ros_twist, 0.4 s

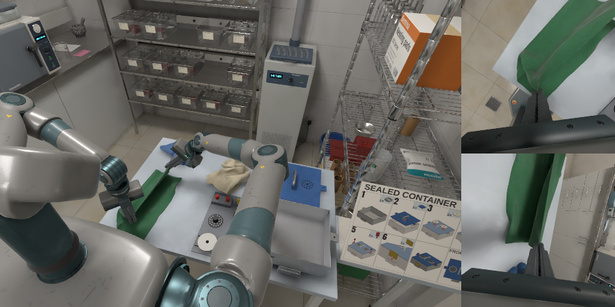R 670 188 79, -1 69 -72, 0 72 69, 2. L 382 200 75, 0 0 -100, 71 -70 0, 3. Base. Camera -52 -285 912, 71 19 -68, 27 -96 2

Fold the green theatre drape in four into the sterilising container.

right_twist: {linear: {x: -0.004, y: -0.050, z: -0.059}, angular: {x: 0.02, y: 0.00, z: 0.00}}
right_gripper: {position: 0.003}
left_twist: {linear: {x: -0.003, y: -0.046, z: -0.061}, angular: {x: 0.00, y: 0.00, z: 0.00}}
left_gripper: {position: 0.003}
cmd_vel: {linear: {x: 0.000, y: 0.000}, angular: {z: 0.000}}
